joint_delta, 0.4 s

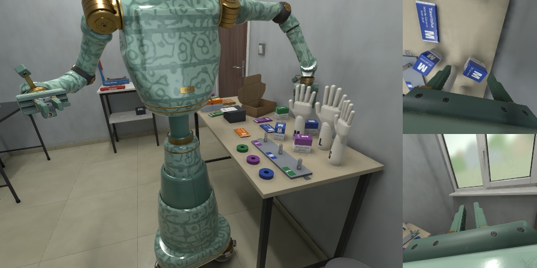R joints -46 18 44 123 142 -49 104, 286 -415 378, 94 33 1, 33 -94 1, 20. L joints 56 96 -119 80 135 -32 -53, 144 655 146, 8 -4 -100, 32 95 -1, 84. Torso joints 522. Base. Camera 908 -289 525, -83 37 -43, 43 90 -5

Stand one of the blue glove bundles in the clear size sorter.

R500499500500500500500500 L484375500368618468282500 B500500500
